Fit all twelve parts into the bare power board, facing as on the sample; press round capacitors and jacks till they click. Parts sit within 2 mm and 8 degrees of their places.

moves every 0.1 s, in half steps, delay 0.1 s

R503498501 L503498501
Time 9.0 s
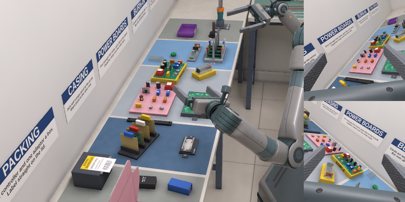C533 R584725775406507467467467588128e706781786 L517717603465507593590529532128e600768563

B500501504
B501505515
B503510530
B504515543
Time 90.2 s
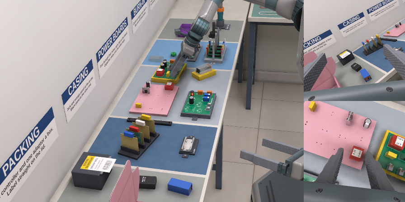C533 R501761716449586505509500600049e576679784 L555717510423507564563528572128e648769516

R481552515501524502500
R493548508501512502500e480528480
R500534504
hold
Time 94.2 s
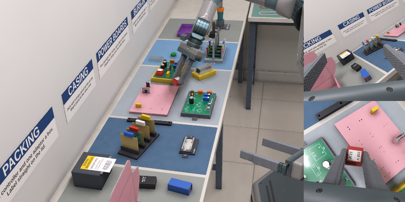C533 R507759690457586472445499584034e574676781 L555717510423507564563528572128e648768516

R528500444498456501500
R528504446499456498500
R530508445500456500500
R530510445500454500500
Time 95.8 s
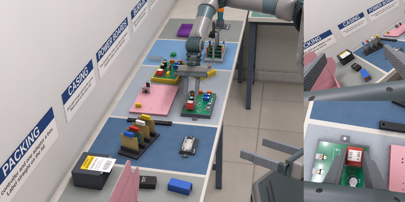C533 R519776665486586450403500526034e564687770 L556717510423507564563528572128e648769516

R502510504
R502508504
R501506502
R503506501
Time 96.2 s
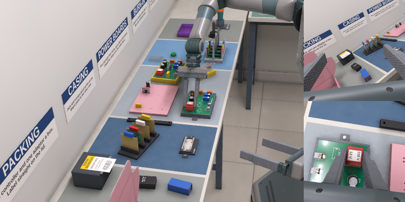C533 R519778666486586450403500526034e564688770 L555717510423507564563528572128e648769516

R503508501
R503508501
hold
hold
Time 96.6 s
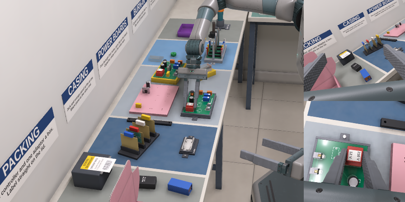C533 R519779666486586450403500526034e564689769 L556717510423507564563528572128e648769516

R501500502
R501498502500500500511
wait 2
R503498501
hold
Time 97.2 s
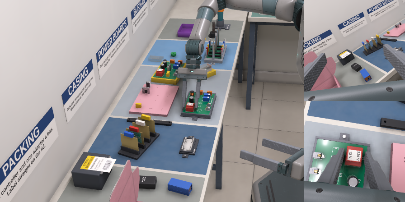C533 R519779666486586450403500526045e564689769 L555717510423507564563528572128e648769516

R503498501
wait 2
R503478501
R501456502500502500500
R496426506500510500500
R490410513500520500500e515438513
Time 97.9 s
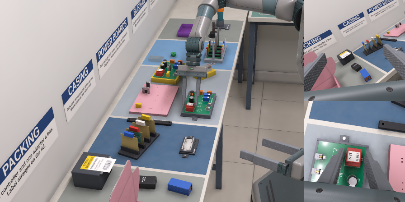C533 R519773666486586451404500528045e565685770 L555717510423507564563528572128e648769516

R480410524498530501500e517436514
R472426535498538501491
R463446545498542501500
R456458553498544501500
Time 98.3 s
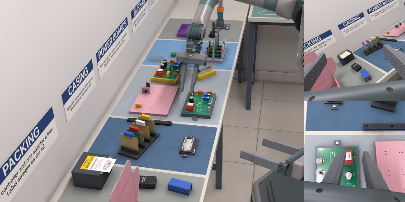C533 R515760670476585453411500545036e567676773 L556717510423507564563528572128e648768516

R452468559498544501500
R449474562500544500500
R449482562500544500500
R447486563499544503500e508492507
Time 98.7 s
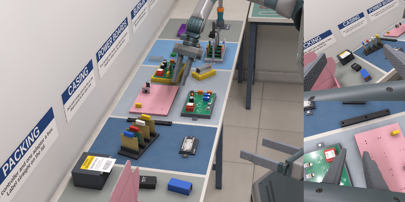C533 R506755680465585461426500568036e571673777 L555717510423507564563528572128e648768516

R448490565499544503500e508494507
R449492567499544503500e503498503
R450496569501544502500e500504500
R449498567501544502500e500500500
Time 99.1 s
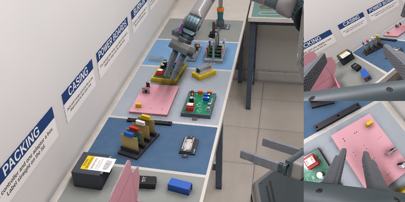C533 R496753692455584472448500585036e573671778 L555718510423507564563528572128e648768516

R451500566501544502500
R451500566499544503500
R451502568499544503500
R451506568499544503500
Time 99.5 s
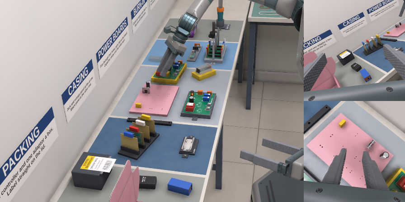C533 R487753704448584485473500596036e572672778 L555718510423507564563528572128e648769516

R453510567501542502500
R453514567501544502500e483508481
R457520565501544502500
R458530563501544502500
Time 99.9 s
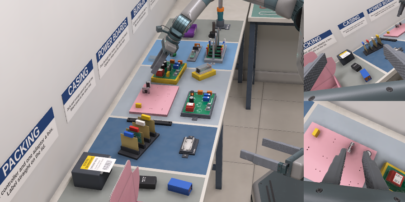C533 R478756716445584499500500600036e570674776 L555717510423507564563528572128e648769516

R464548556501540502500
R468566547501534502500
R481570530501522502500
R491558515501512502500
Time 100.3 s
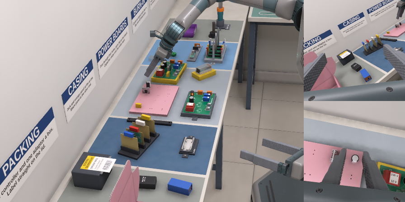C533 R471765725446584513523500597036e566679772 L555717510423507564563528572128e648769516

R500534504
Re495508494
hold
R503498501
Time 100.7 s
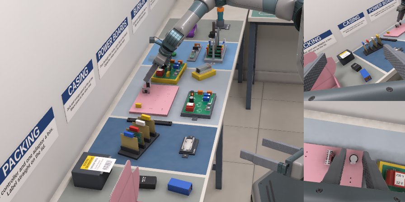C533 R470772726446583515526500596036e565685770 L555717510423507564563528572128e648769516

hold
R503502503
R503514503
R503530503
R501542502
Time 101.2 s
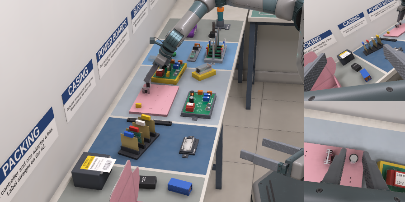C533 R470773726446583515526500596036e565685770 L556717510423507564563528572128e648768516

R501544502
R501528502e494516492
Re495506494
R503500501
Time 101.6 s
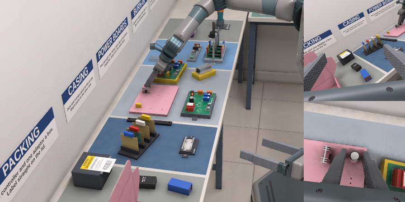C533 R470780726446583515526500596036e564689769 L555718510423507564563528572128e648768516

R503498501500500500464
hold
hold
hold
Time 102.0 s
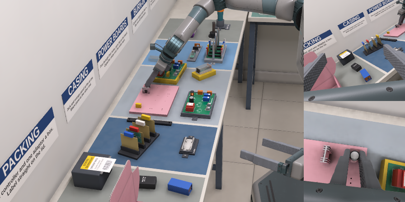C533 R470780726446583515526500596020e564689769 L555718510423507564563528572128e648768516

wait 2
R503478501
R503456501501498502500
R505426498501492502500
R510412493500482500500e518448520
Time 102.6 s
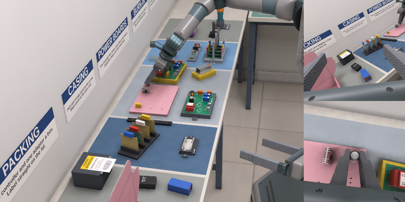C533 R470774726446583514525500597020e565686771 L555717510423507564563528572128e648768516

R519416485500472500500e526446528
R531434477499464498500
R543456468499458498500
R548468465497456499500
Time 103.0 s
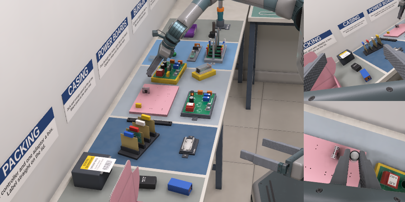C533 R474762723444583505508499600020e568678775 L556717510423507564563528572128e648768516

R553476461498456501500
R556482459498456501500e532486532
R557486457500454500500
R557490457499454498500
